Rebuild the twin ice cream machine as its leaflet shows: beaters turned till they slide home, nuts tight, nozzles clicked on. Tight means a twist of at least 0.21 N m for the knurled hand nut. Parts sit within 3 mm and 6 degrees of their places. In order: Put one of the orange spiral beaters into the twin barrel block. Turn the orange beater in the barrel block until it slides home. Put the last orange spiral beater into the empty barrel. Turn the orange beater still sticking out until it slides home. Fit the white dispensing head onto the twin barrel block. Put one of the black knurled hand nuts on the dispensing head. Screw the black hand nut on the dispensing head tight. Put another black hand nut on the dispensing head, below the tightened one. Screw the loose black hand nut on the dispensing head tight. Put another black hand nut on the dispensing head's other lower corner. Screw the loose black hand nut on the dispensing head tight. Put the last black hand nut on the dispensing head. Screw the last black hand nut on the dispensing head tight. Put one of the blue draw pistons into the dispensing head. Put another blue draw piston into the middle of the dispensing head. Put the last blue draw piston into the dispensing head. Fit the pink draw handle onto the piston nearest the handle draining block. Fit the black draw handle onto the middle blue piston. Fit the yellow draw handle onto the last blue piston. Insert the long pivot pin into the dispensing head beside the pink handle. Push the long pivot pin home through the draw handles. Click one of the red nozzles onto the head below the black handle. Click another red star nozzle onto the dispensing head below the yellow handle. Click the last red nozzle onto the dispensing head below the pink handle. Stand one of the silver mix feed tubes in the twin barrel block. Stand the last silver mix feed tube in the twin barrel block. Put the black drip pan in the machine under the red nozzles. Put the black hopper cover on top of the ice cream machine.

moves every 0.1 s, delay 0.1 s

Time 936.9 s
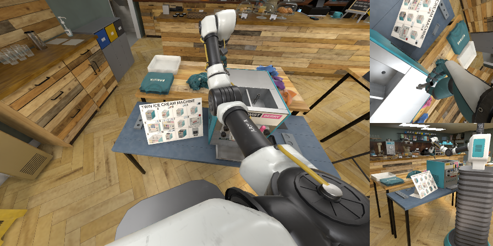C552 R550582416564574522424555535006t516535624i524556625m506555625r490543556l478542551e534569332 E480552

R504492495501514514500
R504493495502515513500
R504493495502515513500
R504494495502515513500
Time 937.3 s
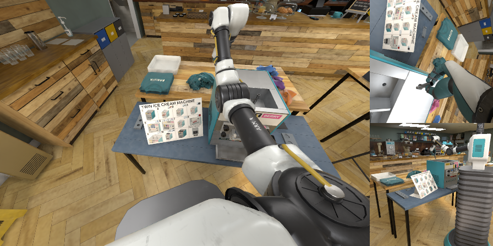C552 R552581414552585512423540550006t516535624i524556625m506555625r490543556l478542551e539568332 E480552

R505494494502515513500
R505494494502515513500
R505493494502515513500
R505494494501515513500
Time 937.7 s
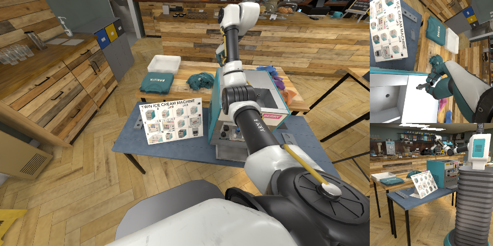C552 R553579412537593505430525567006t516535624i524556625m506555625r490543556l478542551e545571331 E480552

R504494494501514513500
R504494494502515513500
R505494494502515513500
R505494494502515513500
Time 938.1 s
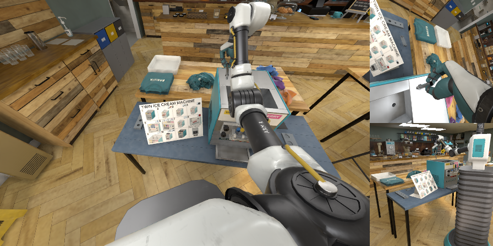C552 R554578410520598501442512580006t516535624i524556625m506555625r490543556l478542551e552574329 E480552

R505494494501515513500
R504495494501513511500
R502496495501510509500
R501497496501507506500
